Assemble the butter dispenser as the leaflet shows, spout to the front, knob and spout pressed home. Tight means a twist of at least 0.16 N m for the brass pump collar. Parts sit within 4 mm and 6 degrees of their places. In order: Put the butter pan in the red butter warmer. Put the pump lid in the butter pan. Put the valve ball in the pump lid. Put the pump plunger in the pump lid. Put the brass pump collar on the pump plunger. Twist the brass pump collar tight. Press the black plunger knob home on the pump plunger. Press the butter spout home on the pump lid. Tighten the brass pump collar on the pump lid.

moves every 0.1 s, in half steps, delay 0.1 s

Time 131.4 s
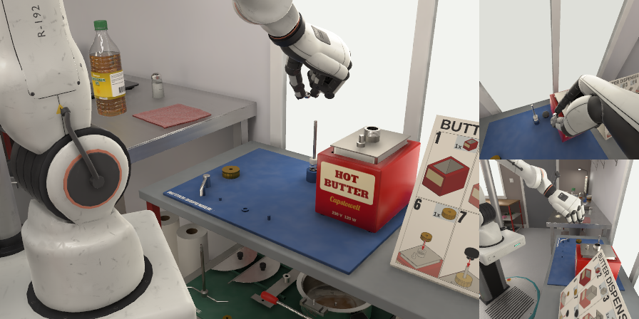C523 R537562499491584553599500517000t522552677i522583678m510564590r486561580l469559573e442468390

R544498496501522498500
R550510497500524500500
R554516498500526500500
R556520497501526498500
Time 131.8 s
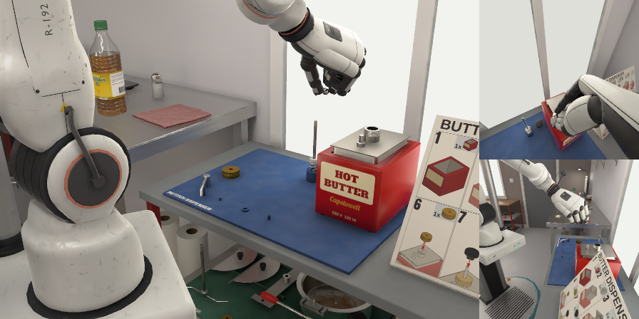C523 R546561499500584555600500500000t522552677i522583678m510564590r486561580l469559573e446468393

R563530496501528498500
R568538496503530499500
R568548496503530499500
R561552497501528498500
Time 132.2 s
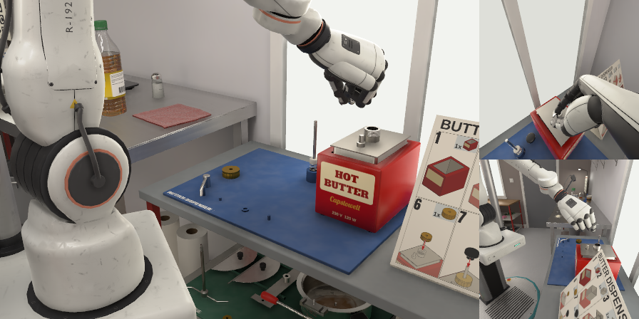C523 R561568499511583555598500481000t522552677i522583678m510564590r486561580l469559573e455469402

R538550498501518498500
R514542498501510498500
R504524495
hold
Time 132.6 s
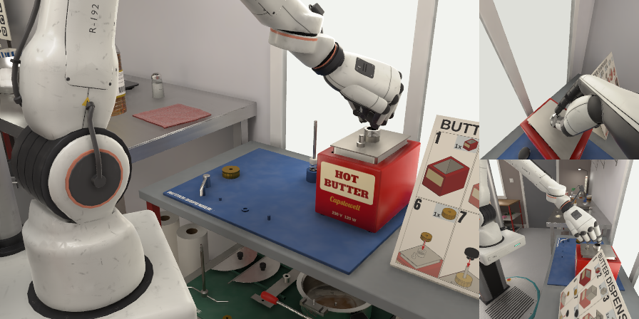C523 R570578499518583554595500468000t522552677i522583678m510564590r486561580l469559573e464471411

Rt502509497i501491497m500500499l500501499
Rt502506498i501494498
Rt501503499i500497499m500500501r500500501l500500501
Rt500502500i500499500m500500501r500500501l500499501
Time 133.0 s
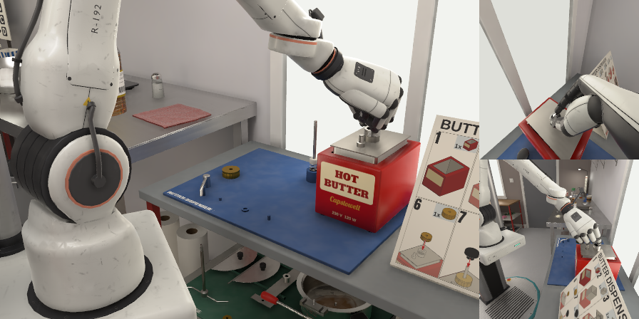C523 R570579499519582553594500467001t523551677i522583678m510564589r486561579l469560572e465471411

Rt499500500i500501500r500499500
Rt499499500i500501500r500500499
Rt500498500i500501500
Rt500498500i500502500l501500500
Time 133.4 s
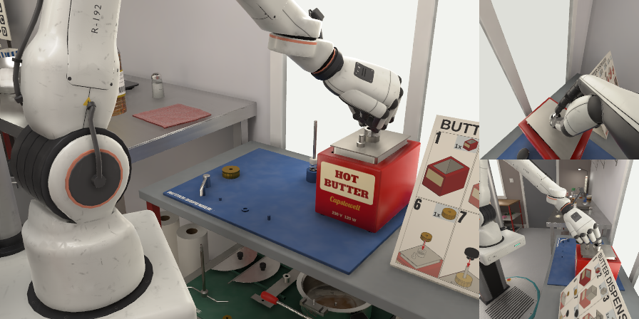C523 R570579499519582553594500467003t522550677i522585678m510564590r486560580l468559573e465471411

Rt500492500i499507500m499501504r500497504l501498505
Rt500488500i499511500m499498510r500497509l501499505
Ri499508500m500499506r500500507l502496506
Rt499495500m500497507r500499504l501497505
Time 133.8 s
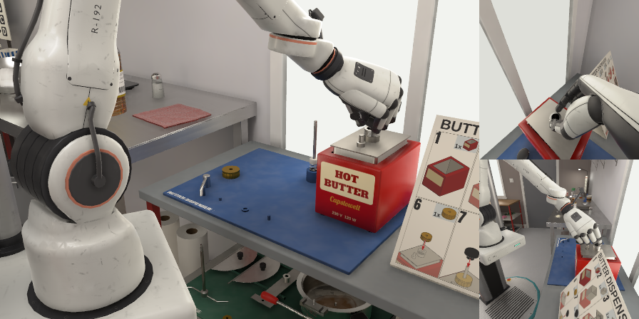C523 R570579499519582553594500467014t522542677i522591678m509563595r486558585l469557577e465471411

Rm500498505r500500503l501498504
Rm500499505r500500503
Rm500501503r500500503l500500502
Rr500500503l500501502
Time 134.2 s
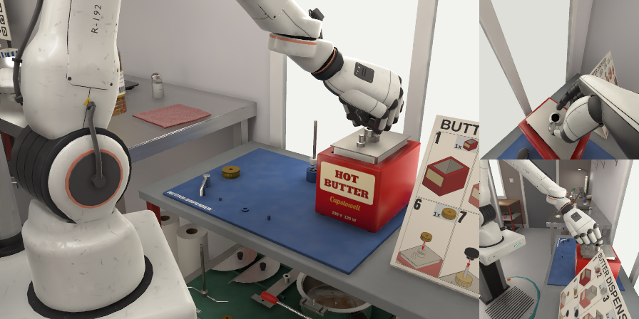C523 R570579499519582553594500467020t521537677i521595678m509560603r486558590l470554582e465471411

Rm499501502
Rr500500502l500501501
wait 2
R498480499i500501500
R493464506497500501500
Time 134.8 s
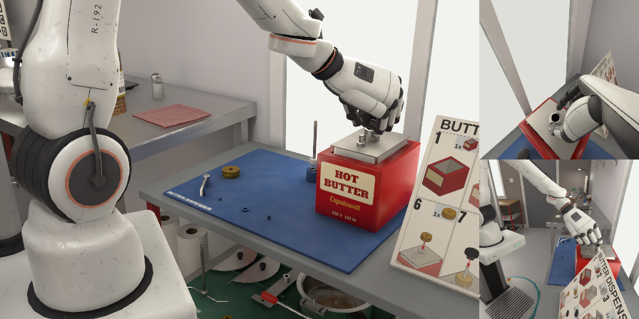C523 R570579499519582553594500467020t521537677i522596678m509562605r486558594l469555584e465471411

R475470530488504501500
R455490559479508503500
R442508577472512507500
R438518581471512511500
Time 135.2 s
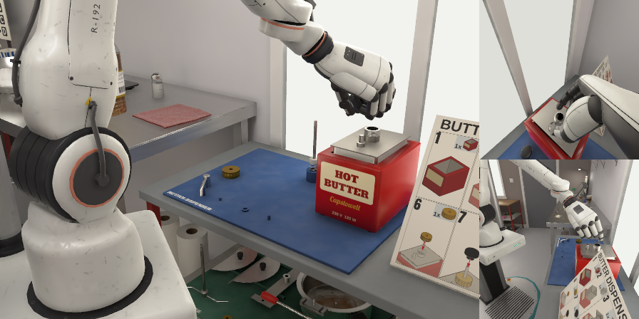C523 R566574505520587546593498464021t521537677i522597678m509562605r486558594l469555584e463471414

R438526581471512511500
R439526580472510509500
R440524578472510509500
R445522571474510508500
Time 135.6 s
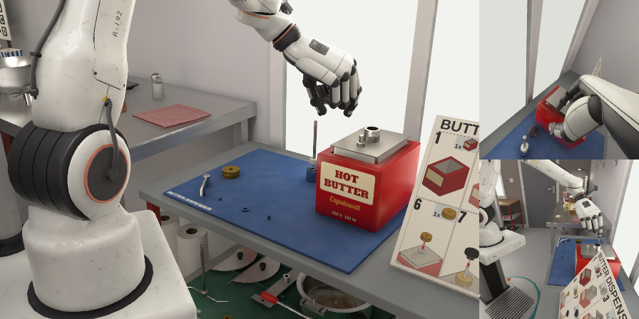C523 R552579521517596524589495456021t521537677i522597678m509562605r486558594l469555584e467479432

R456520557481508509500
R469516538486504507500
R485506517
R494500504
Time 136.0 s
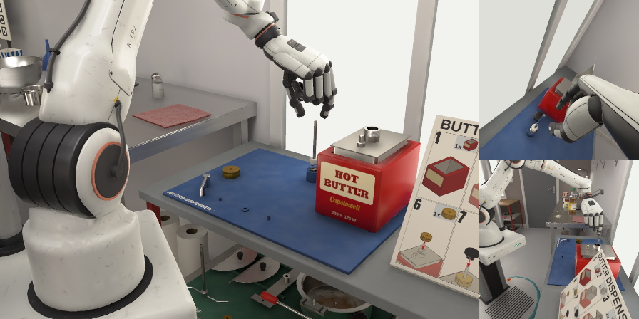C523 R543583532513599508587492451021t521537677i522597678m509562605r486558594l469555584e469489449

R497498497502500501500
hold
R502500501
R511506510i500499500
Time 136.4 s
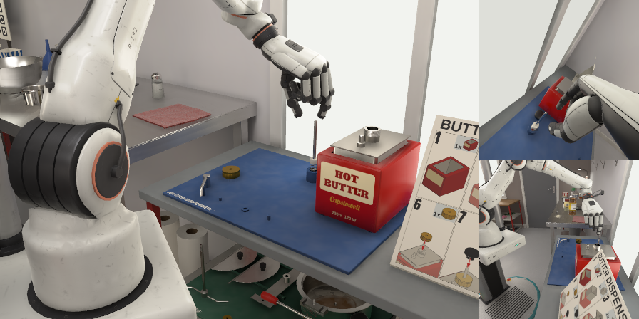C523 R542584534512599507587492451021t521537677i522597678m509562605r486558594l469555584e469490449

R518516517
R518526517m499500500
R512534512
R506532505
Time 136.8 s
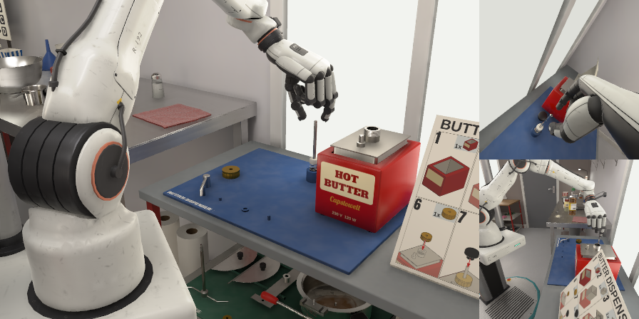C523 R545588537512599506587493451021t521537677i522596679m508562605r486558594l469555584e471494453

R502526501
R499514497i500500499
hold
Rm499500500
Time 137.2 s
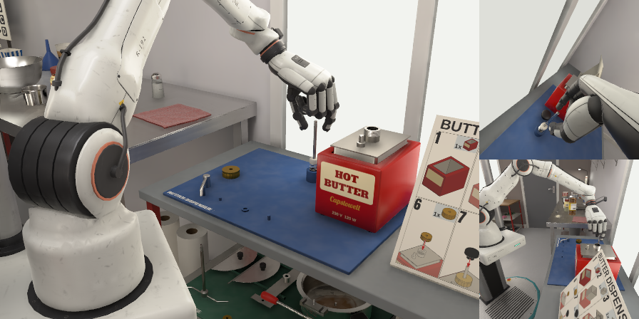C523 R546594538512599507587493451020t521537677i522596678m508562605r486558594l469555584e472497455

Ri500501500
Rt500504500i500500501
Rt500506500i500498501
Rt500506500i500497500
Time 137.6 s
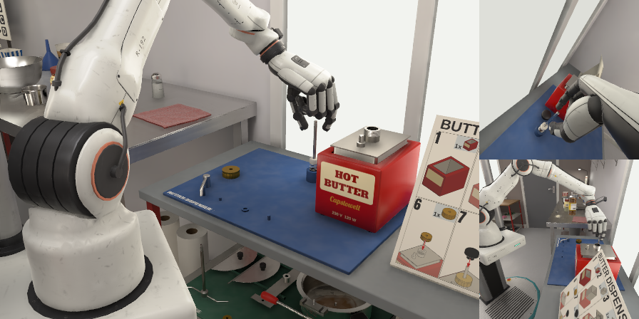C523 R546594538512599507587493451018t521539677i523596678m507562605r486558594l469555584e472497455

Rt500506500i501494500
Rt500505500m499500501
Rt500505500i501495500
Rt500505500i501494500
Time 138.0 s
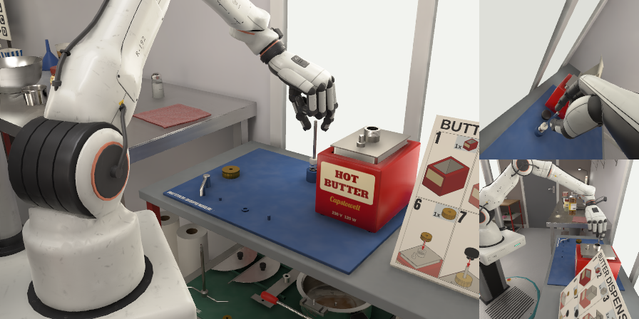C523 R546594538512599507587493451008t521547677i524591679m507561605r486558594l469555584e472497455

Rt500505500i501494500
Rt500505500i501494500m499501500
Rt500505499i501494499
Rt500506499i501494499
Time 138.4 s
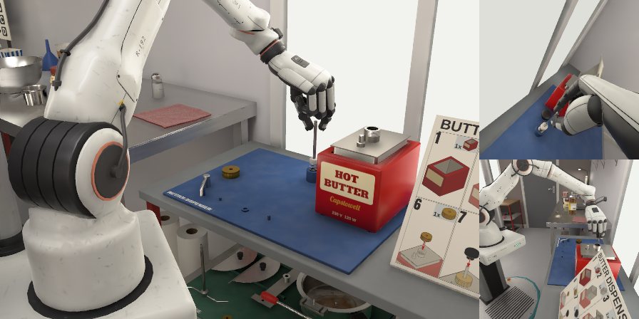C523 R546594538512599507587493451000t521553677i526583679m506562606r486558594l469555584e472497455

Rt500505500i500495500
Rt500502499i499498499m501500500
Rt501507497i499493497m501500497r500500497l501500498
Rt502513495i501488495m502499495r500500496l501501496
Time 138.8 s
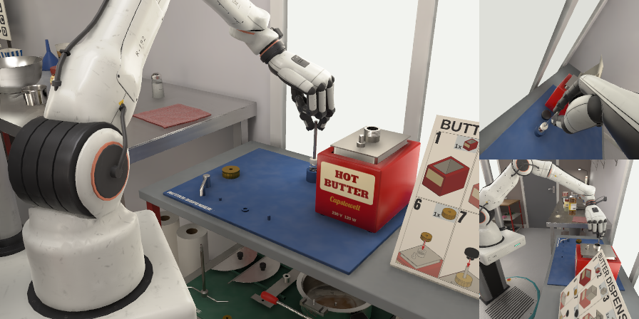C523 R546594538512599507587493451000t521555677i526581678m506562605r486558594l469556584e472497455

Rt502514495i501487495m501500495r499500496
Rm501500495r499500496l501501496
Rm501500496r500500496l501501497
Rm501500496r500501496l501501497
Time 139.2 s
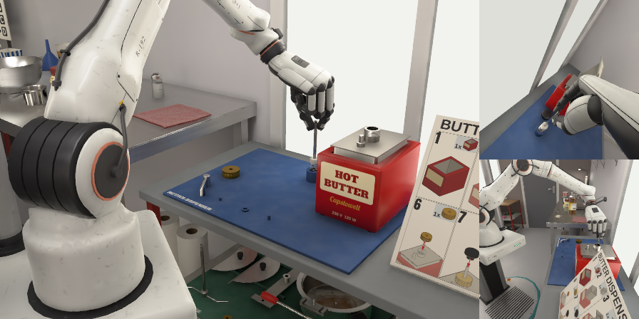C523 R546594538512599507587493451000t520557676i526580678m508562599r486558588l470557579e472497455

Ri500487496m501500496r500501496l500501497
Rm501500496r500501496l500501497
Rt502510497i500490497
Rt501503499i501497499m500500501r500500501l501500501
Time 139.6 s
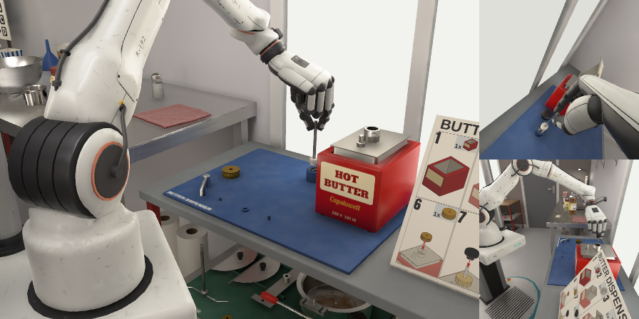C523 R546594538512599507587493451000t520556676i525580678m509562594r486558584l470558576e472497455

Rt501500500i501500500m499500503r500499503
Rt501499500i501501500l500499502
Rt500499500i500502500r500500501
Rt500498499i500502499
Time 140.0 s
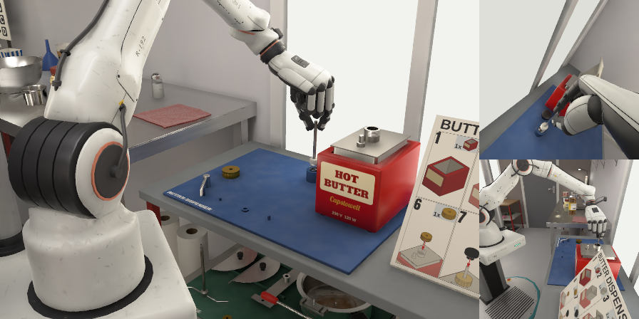C523 R546594538512599507587493451000t520555676i525581678m508562596r486558586l470558577e472497455

Rt500492500i499506500m500500501r500500501l501500501
Rt501487500i498512500m500500503r500500503l500500502
Rt501484501i497515500m500501505r499501505
Rt501488501i498510500m501500503l500499502
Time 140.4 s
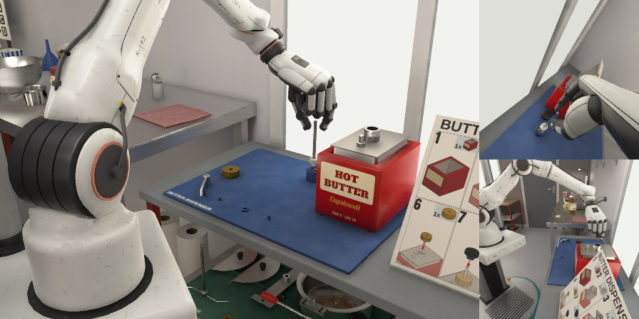C523 R546594538512599507587493451011t521544676i524591678m508562598r486558588l469557579e472497455

Ri498504500m500500503r500500503l500500502
Ri499501500m500500503r500499502l500500502
Rm500500503r500499502l500500502
Rm500500503r500499502l501500502
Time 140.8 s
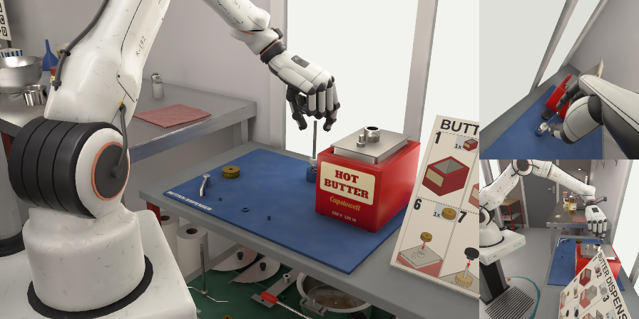C523 R546594538512599507587493451024t521535677i522598678m509562602r486558592l469557581e472497455

R499496497
R500484496l501499502
R498470495m500500501
R490460489
R482458483500502500500
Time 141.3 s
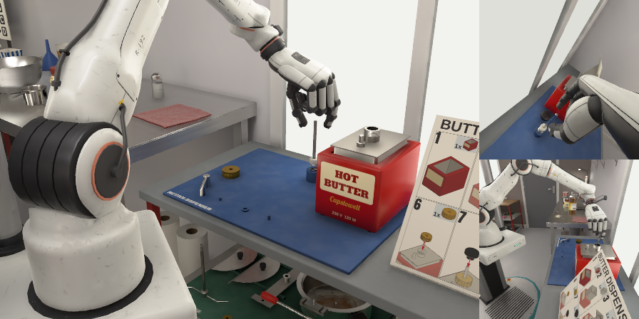C523 R546591538512599507587493451024t521535677i522599678m509562605r486557594l470556584e471495454

R477466478
R477480478
R484490486
hold
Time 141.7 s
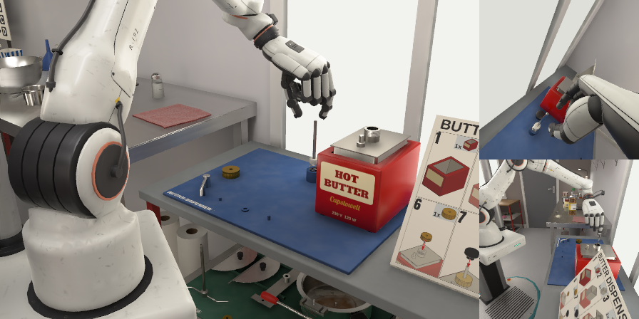C523 R542584534513599507587493450024t521535677i522599678m509562605r486557594l470556584e469490450

hold
hold
R512506508
R523516517
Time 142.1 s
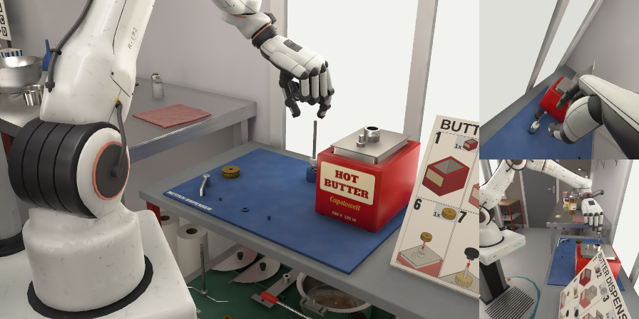C523 R541584534513599507587492450024t521535677i522599678m509562605r486557594l470556584e468490449

R523528517
R516534512
R508534506
R502526501
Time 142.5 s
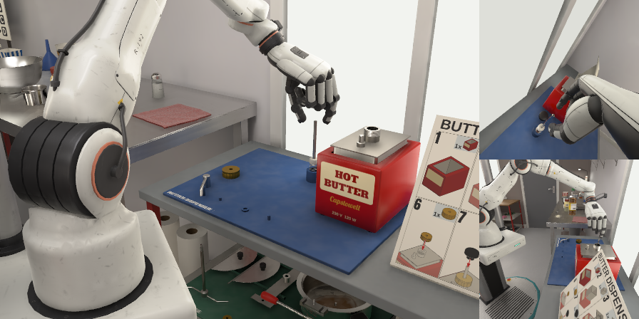C523 R546590538512599506586493450024t521535677i522599678m509562605r486557594l470556584e471496454

R499514497
hold
hold
hold
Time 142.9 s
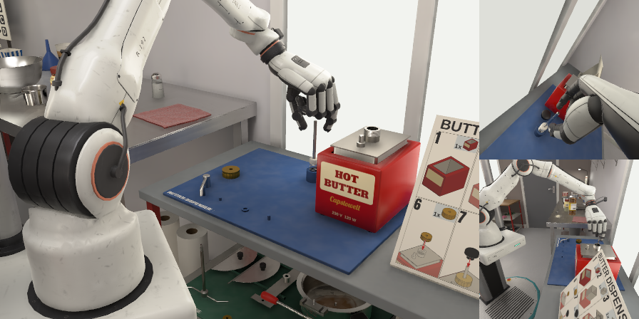C523 R546594538512599507586492450024t521535677i522599678m509562605r486557594l470556584e472497455

Rt500504500i499498500
Rt500506500i499496500
Rt500506500i499495500
Rt500506500i500495500
Rt500505500i500494500
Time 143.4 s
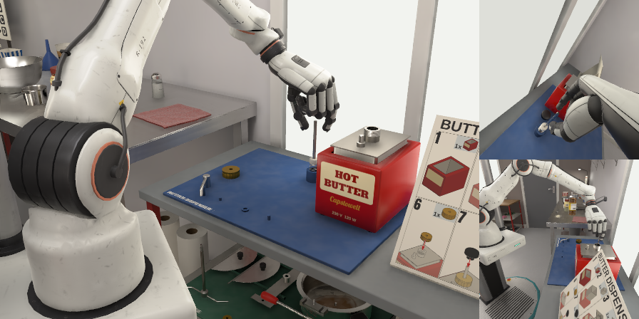C523 R546594538512599507587493450019t521539677i521596678m509562605r486557594l470556584e472497455

Rt500505500i500494500
Rt500505500i500494500
Rt500505500i501494500
Rt500505500i501494500
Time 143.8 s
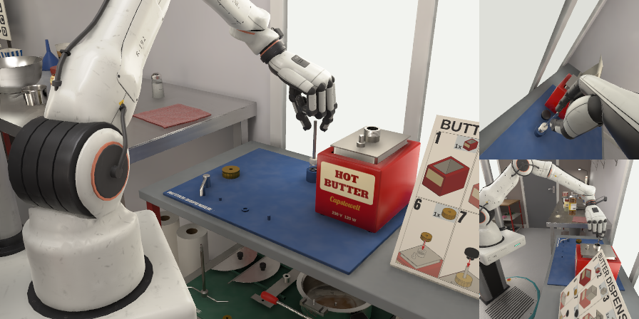C523 R546594538512599507587493450009t521546677i522589678m509562605r486557594l470556584e472497455

Rt500505500i501494500
Rt500505500i501494500
Rt500505500i501494500
Rt500506500i501494500
